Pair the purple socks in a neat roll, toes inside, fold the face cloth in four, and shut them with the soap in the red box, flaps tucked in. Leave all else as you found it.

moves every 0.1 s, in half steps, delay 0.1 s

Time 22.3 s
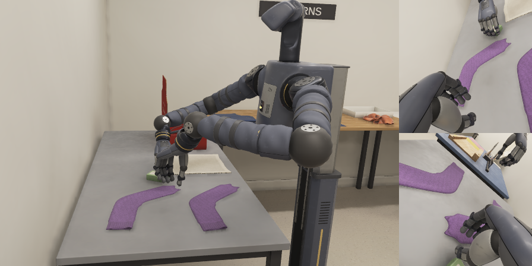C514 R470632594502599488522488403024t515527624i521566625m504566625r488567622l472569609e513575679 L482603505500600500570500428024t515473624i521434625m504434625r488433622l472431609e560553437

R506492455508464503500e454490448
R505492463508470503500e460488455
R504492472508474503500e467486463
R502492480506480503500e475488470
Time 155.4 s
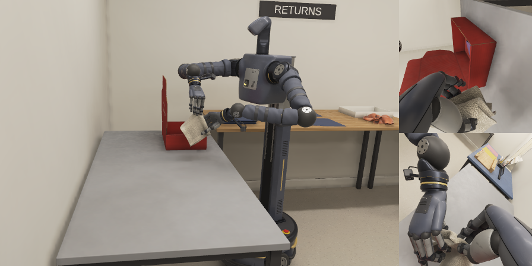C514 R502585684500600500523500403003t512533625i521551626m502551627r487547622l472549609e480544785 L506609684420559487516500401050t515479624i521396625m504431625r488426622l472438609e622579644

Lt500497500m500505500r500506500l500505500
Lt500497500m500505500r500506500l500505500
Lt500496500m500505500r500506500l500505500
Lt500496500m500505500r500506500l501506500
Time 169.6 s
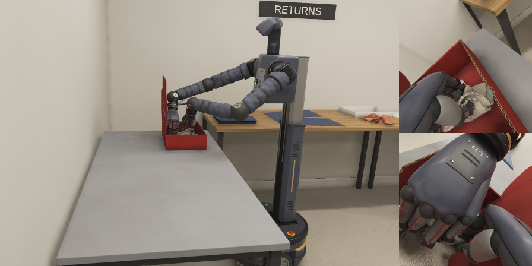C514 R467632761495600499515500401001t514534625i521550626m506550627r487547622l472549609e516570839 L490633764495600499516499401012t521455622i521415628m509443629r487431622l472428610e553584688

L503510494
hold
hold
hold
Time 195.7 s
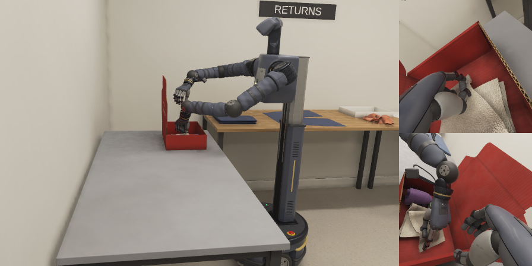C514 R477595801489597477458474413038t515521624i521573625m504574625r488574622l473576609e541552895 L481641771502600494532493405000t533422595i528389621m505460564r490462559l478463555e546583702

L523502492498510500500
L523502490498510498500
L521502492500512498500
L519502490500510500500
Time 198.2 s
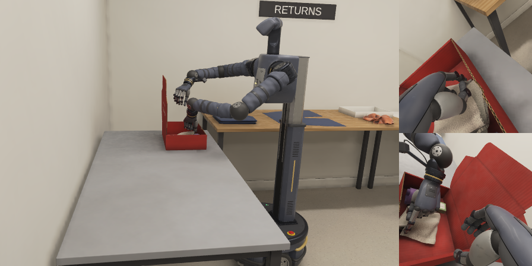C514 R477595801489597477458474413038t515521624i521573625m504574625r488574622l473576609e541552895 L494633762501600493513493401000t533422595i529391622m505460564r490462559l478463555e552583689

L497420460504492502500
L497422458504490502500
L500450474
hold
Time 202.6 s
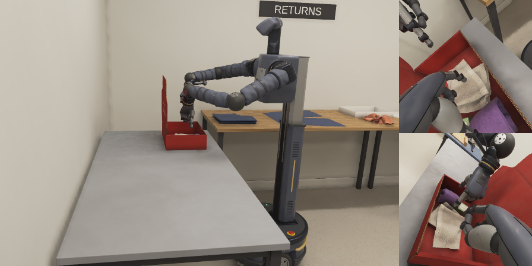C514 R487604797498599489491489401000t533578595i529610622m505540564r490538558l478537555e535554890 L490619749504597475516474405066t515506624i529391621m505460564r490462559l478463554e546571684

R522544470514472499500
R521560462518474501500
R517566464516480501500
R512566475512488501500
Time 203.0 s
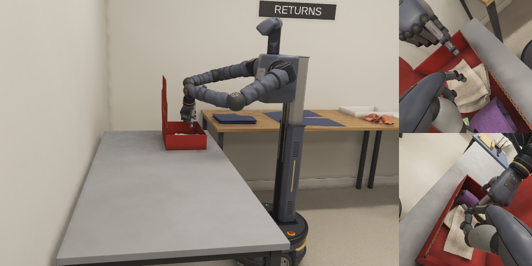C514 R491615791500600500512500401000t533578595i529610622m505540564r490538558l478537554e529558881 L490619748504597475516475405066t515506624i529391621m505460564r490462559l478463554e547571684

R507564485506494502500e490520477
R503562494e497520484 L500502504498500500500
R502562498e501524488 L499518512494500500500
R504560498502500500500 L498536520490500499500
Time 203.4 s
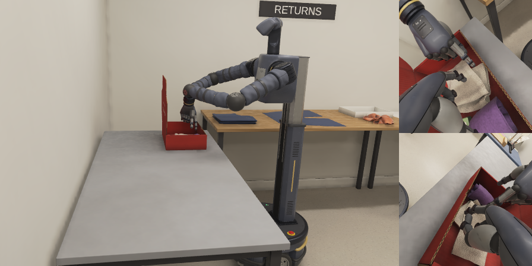C514 R492629788499600504516504401000t533578595i529610622m505540564r490538558l478537554e526563875 L490620749504596474516474405066t515506624i529391621m505460564r490462559l478463554e546571684

R502546500 L496544524490500497500
R500530500 L496542522490500499500
R500520500 L499538514
R500514500 L501532508
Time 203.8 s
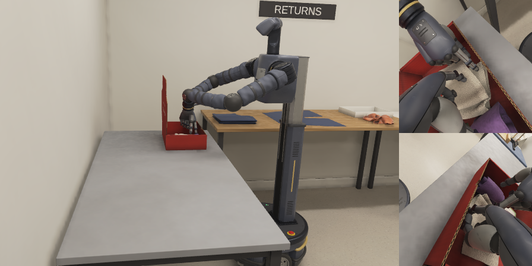C514 R493638788500600505516505401000t533578595i529610622m505540564r490538558l478537554e526567873 L489628753506594467515467407066t515506624i529391621m505460564r490462559l478463554e544573692

L500526502
Ri500499500 L500518498500500500500
L503510494
Ri499499500 L507502489
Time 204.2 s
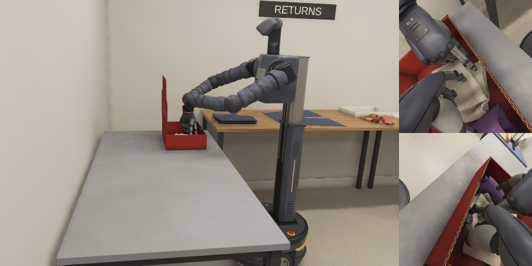C514 R493639788500600505516505401000t533578595i529611621m505540564r490538558l478537554e527568872 L489634754506594467515466407066t515506624i529390621m505460564r490462559l478463554e544575693

R502502500 L509500483
Ri500498500 L508502479
R500502500i500498500 L508502481
L507500483
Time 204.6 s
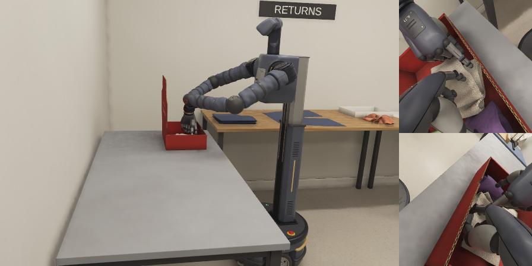C514 R493640788500600505516505401000t533578595i528611621m505540564r490538558l478537554e527568872 L491634751505594467516466407067t515506624i529389620m505460564r490462559l478463554e546576690

Ri500498501
Ri500497501 L502500496
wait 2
L500502500
Ri501497502
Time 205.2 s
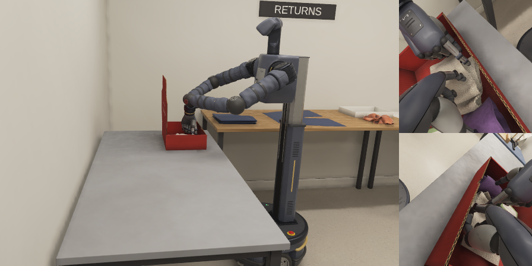C514 R493640788500600505516505401000t533578595i528610620m505540564r490538558l478537554e527568872 L492634749506594467516466407067t515506624i529389620m505460564r490462559l478463554e547576688

hold
hold
hold
Ri500497501
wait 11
L500496504490500499500
Ri500497500 L498492506480500498500
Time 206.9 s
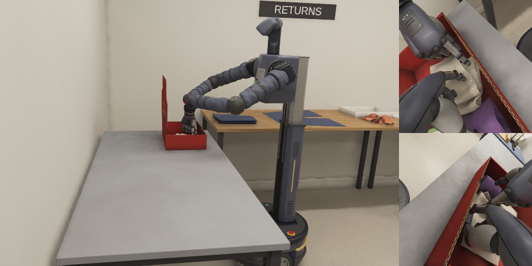C514 R493640788500600505516505401000t533578595i529610621m505540564r490538558l478537554e527568872 L492634749506594467516466407067t515506624i529389620m505460564r490462559l478463554e547576688

L499492508476500496500
L499496508478500496500
L502498498486502497500
L505500488
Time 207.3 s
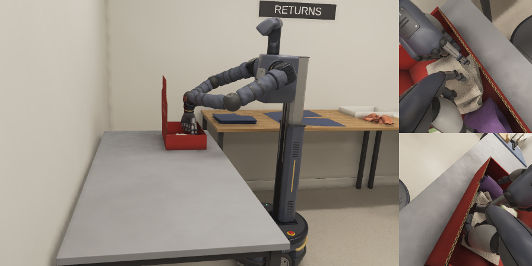C514 R493640788500600505516505401000t533578595i529610621m505540564r490538558l478537554e527568872 L491632750508588453515452413067t515506624i529389620m505460564r490462559l478463554e543573695

Ri500497502 L507502481e503494484
L507502481
L507502481
L507502483
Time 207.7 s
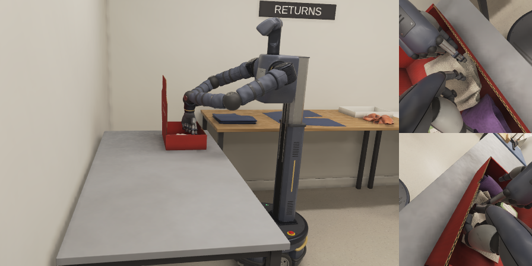C514 R493640788500600505516505401000t533578595i529609621m505540564r490538558l478537555e527569872 L492632747508587451514450414068t515506624i529387620m505460564r490462559l478463554e543571693

L503502488
hold
hold
Ri501498501
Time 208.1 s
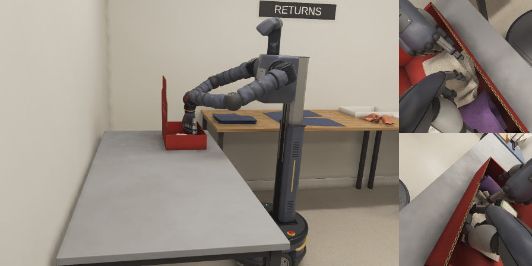C514 R493640788500600505516505401000t533578595i529609622m505540564r490538558l478537554e527569872 L493632745508587451514451414068t515506624i529387620m505460564r490462559l478463554e544572691

R500498500 L500498498
R498478500 L502480498
R494452498500502502500 L502456496500498500500
R492426499498508502500i500499500 L501434490508492503500
R490410499496514500500i499502499e500460522 L503420482516486505500
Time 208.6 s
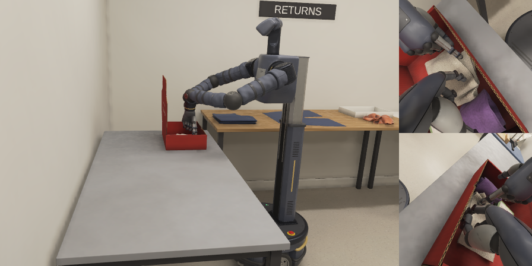C514 R492635788499600505515505401000t533578595i530608622m505540564r490538558l478537554e526566873 L493627745508587451514450414066t515506624i529390621m505460564r490462559l478463554e543570689

R486410499494520498500e500458522 L504416474520482504500
R482420499492526499500 L503418468525480506500
R486448501496530498500 L503432462523476508500
R490472503498534500500 L502448456519472508500
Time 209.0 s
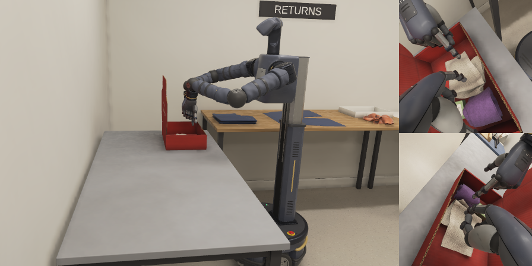C514 R489616787500600500500500400000t533578595i529610622m505540564r490538558l478537554e527558878 L494609740509594466527465410066t515506624i529390621m505460564r490462559l478463554e548565678

R490486503500536500500 L502464452515472507500
R490488503500536500500 L500472450513470509500
R488488503500536500500 L500476450513470509500
R488488503500536500500 L500478448513470509500
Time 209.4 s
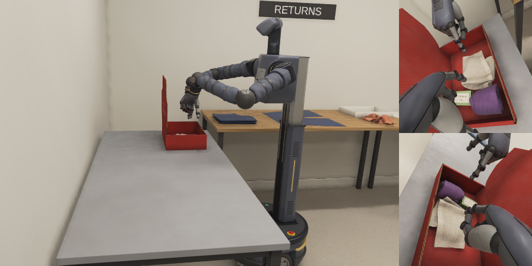C514 R487611788500600500474500403000t533578595i529610622m505540564r490538558l478537554e528556881 L494600730509598480549479415066t515506624i529390621m505460564r490462559l478463554e557565666

R488490503500538500500 L500478448513470509500e547492458
R488490503500538500500 L500478448513470509500
R488490503500536500500 L500478448513470509500
R488490503500536500500 L502478448511470509500
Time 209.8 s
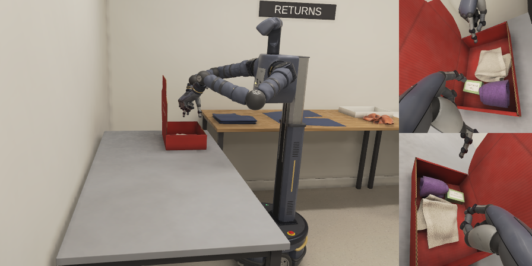C514 R484608789500600500448500415000t533578595i529610622m505540564r490538558l478537554e529555882 L494595719505600492568491428066t515506624i529390621m505460564r490462559l478463554e567563657

R488488503500536500500 L504480446509468507500
R488488503500536500500 L503484444506468505500
R490492499500536500500 L505486441504468504500
R492496497500536500500e489500487 L507490439500466500500
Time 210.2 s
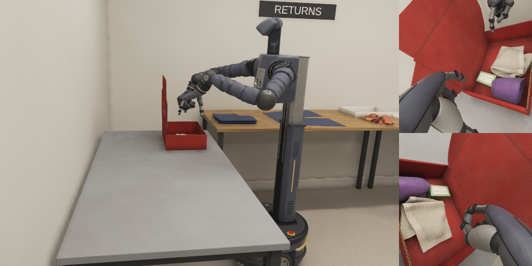C514 R481606790500600500426500432000t533578595i529610622m505540564r490538558l478537554e528555882 L494591707500600500584500446066t515506624i529390621m505460564r490462559l478463554e578562650

R494498497500536500500 L507490437500466500500
R496500494500536500500 L507490437500466500500
R499504490500536500500 L507490437500466498500
R501506488500536500500 L507492441500468498500
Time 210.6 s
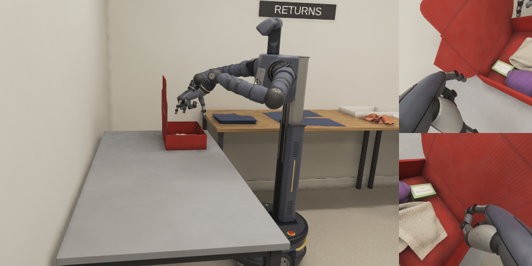C514 R479606789500600500411500455000t533578595i529610622m505540564r490538558l478537554e526556878 L496588693500600500595501470066t515506624i529390621m505460564r490462559l478463554e586559646

R499508490502536500500 L505496463498480500500
R499508490502534500500
R500504494500522500500
R500502498 L498500502
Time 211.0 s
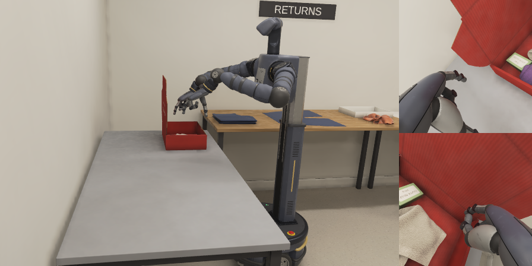C514 R479607786500600500402500481000t533578595i529610622m505540564r490538558l478537554e522560871 L497587685500600500599500485066t515506624i529390621m505460564r490462559l478463554e589557644

L500500502500500500500
hold
L500500500
hold
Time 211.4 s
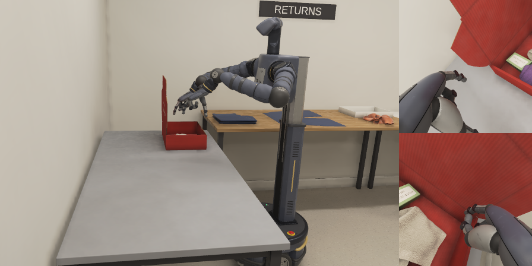C514 R479607786500600500401500484000t533578595i529610622m505540564r490538558l478537554e522561870 L496587685500600500599500485066t515506624i529390621m505460564r490462559l478463554e589558644

hold
R502500500
hold
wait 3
Lt500501500i497501502m500502511r500502504l500501501
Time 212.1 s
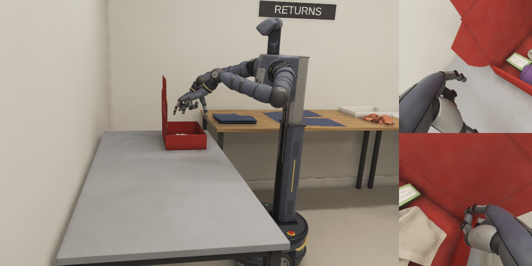C514 R480607786500600500401500484000t533578595i529610622m505540564r490538558l478537554e522561870 L496587685500600500599500485066t515506624i529390621m505460564r490462559l478463554e589558644

R500498500 Lt500504499i494504503m500490540r499501528l502504513
Lt500505499i493505503m499459557r497473557l500493541
Lt500505499i495503502m499435547r497444557l495458552
Lm499445521r498431532l490435534
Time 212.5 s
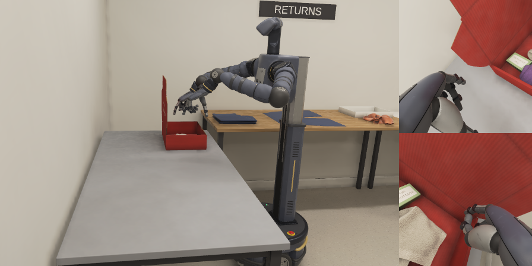C514 R480607786500600500401500484000t533578595i529610622m505540564r490538558l478537554e522560870 L496587685500600500599500485079t515511623i523394624m505439616r489454605l481464584e589558644

Ll494447509
Lm500489499r500480498l499473495
Lr500494499l501488495
Rt500498502m500500501 Ll500492496
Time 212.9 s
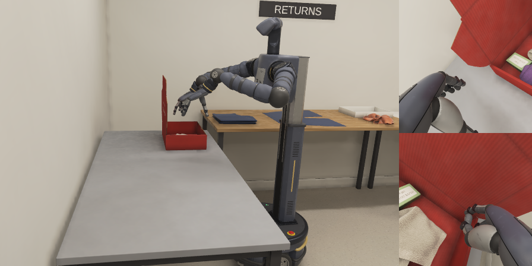C514 R480607786500600500401500484000t533578595i529610622m505540564r490538558l478537554e522560870 L496587685500600500599500485096t515512623i521396625m504395626r487395622l472402605e589558644

Rt499485515i498499501m500498511r500499503l501500501
Rt493453531i495498502m500510541r500498528l502495511
Rt488427528i493494503m499541557r497526558l500506540
Rt487433515i495496502m499565546r496563557l495540552
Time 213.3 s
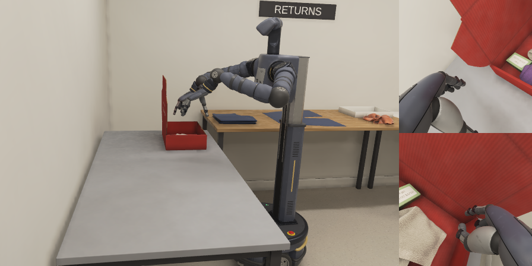C514 R480607786500600500401500484009t530551619i525609623m505541592r491534575l479533562e522560870 L496587685500600500599500485096t515512623i521396625m504394626r487393622l472397603e589558644

Rt488453499i497498501m499555520r497564534l491571533
Rt493476495m499529503r500541507l495557509
Rm500511499r501516498
Rr500509498l501507497
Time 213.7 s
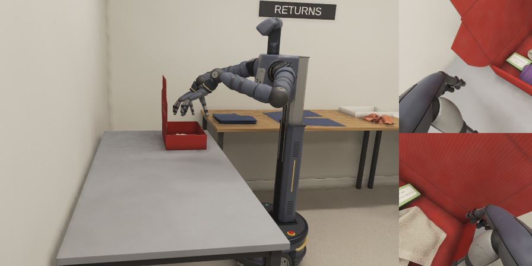C514 R480607786500600500401500484096t517493624i521606624m504602626r487598624l472595607e522560870 L496587685500600500599500485096t515512623i521396625m504394626r487393622l472398603e589558644

Rl500504498
Rl500504498
Rr500501500l500503498
Rl500502499
hold
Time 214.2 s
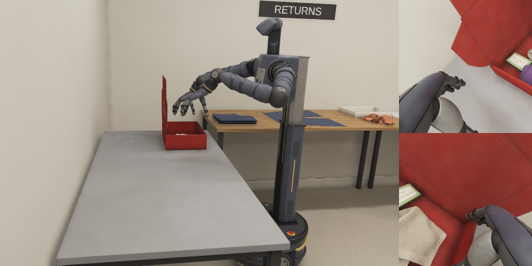C514 R480607786500600500401500484096t515488623i521606624m504606625r487607622l472604602e522560870 L496587685500600500599500485096t515512623i521396625m504394626r487393622l472398603e589558644

hold
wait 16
R505516494504506500500t500506501i500498500m500497500r500497500l500498501
R509530489510512501500t500516501i500490501m500489500r500489500l500492504
R511536487512514501500t499517501i500487501m500487500r500488500l500492504
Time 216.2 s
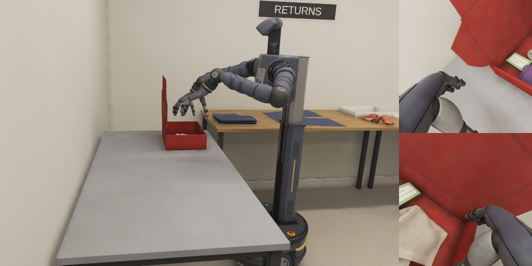C514 R480608785500600501401500486096t516489623i521605624m504606625r487606622l472604602e521561868 L496587685500600500599500485096t515512623i521396625m504394626r487393622l472398603e589558644

R509534487510514501500t499514500i500486500m500488500r500489500e487512463
R509532491508512501500t500512500i500488500m500488500r500488500l500494503
R508526495506508502500t500507500i500488500m500488500r500488500l500488503
R506524498504504500500t500505500i500494500m500494500r500490500l501488503
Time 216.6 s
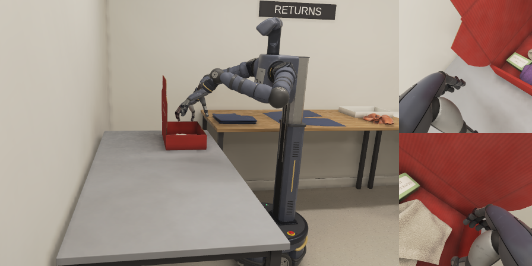C514 R482617783499600510400500497062t515510624i521586625m504588625r487589622l472594607e519565861 L496587685500600500599500485096t515512623i521396625m504394626r487393622l472398603e589558644

R504520498i500496500m500495500r500495500
R504518500t500504500m499500500l500497500
R504520500t501512499i500495500m500498500r500499500
R502520500t500503500i500498500
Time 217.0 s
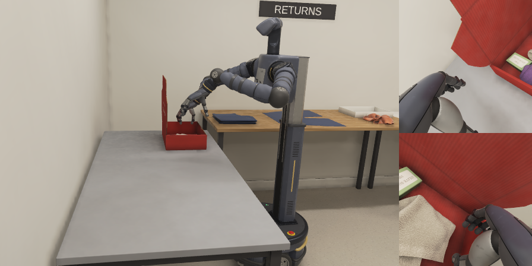C514 R483621783500599511400500498052t515515624i521581625m504582625r487582622l473583610e519567859 L496587685500600500599500485096t515512623i521396625m504394626r487393622l472398603e589558644

R502518502t500497500i500501500m500498500
R504518502i500502500
R504518502
R502520500
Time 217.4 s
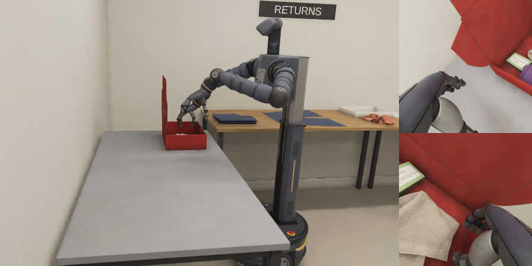C514 R484626783500599511400500498050t515515624i521580625m504580625r487581622l472583609e520569859 L496587685500600500599500485096t515512623i521396625m504394626r487393622l472398603e589558644

R502520500
R504520500
R504516502
R502510502
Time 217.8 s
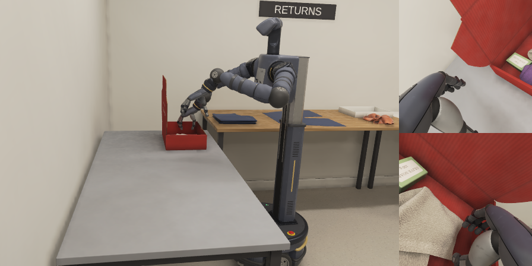C514 R484630783500599511400500498051t515514624i521580625m504580625r487581622l472583609e521572858 L496587685500600500599500485096t515512623i521396625m504394626r487393622l472398603e589558644

hold
hold
hold
R500524500t500505500i500495500m500495500r500495500l500496500e502504496
R500548500e505514494
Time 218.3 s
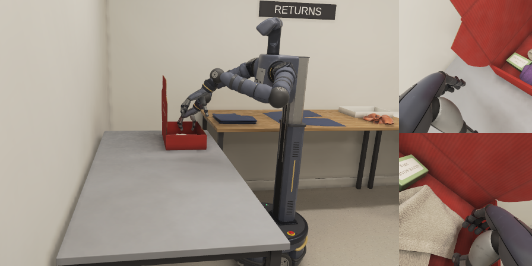C514 R485631783500599511400500498051t515514624i521580625m504580625r487581622l472583609e521572859 L496587685500600500599500485096t515512623i521396625m504394626r487393622l472398603e589558644

R500550500i500495500m500495500r500495500l500496500e507520493
R500538500t500504500i500495500m500495500r500495500l500496500e506516496
R500522500i500495500m500495500r500495500l500496500
Rt500503500i500495500m500495500r500494500l500495500
